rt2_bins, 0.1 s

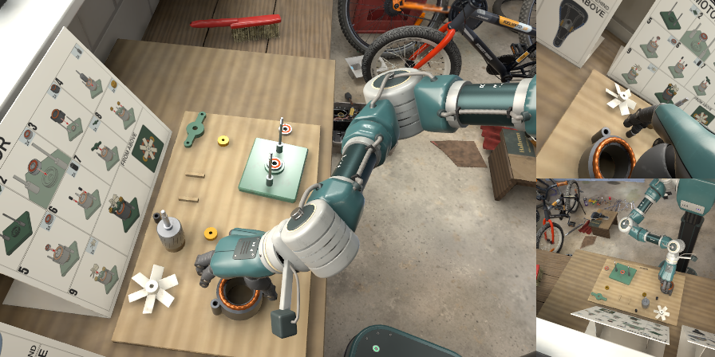R 477 82 85, -1 1 -100, 99 12 -1, 94, tips 15 -8 124, 24 102 125, 7 101 125, -10 40 66, -22 39 60. Camera 365 280 721, 19 -53 -83, -93 -37 3

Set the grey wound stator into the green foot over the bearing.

0 128 128 122 128 128 128 5 128 128 128 128 128 128 128 128 128 128 128 128 128 128 128
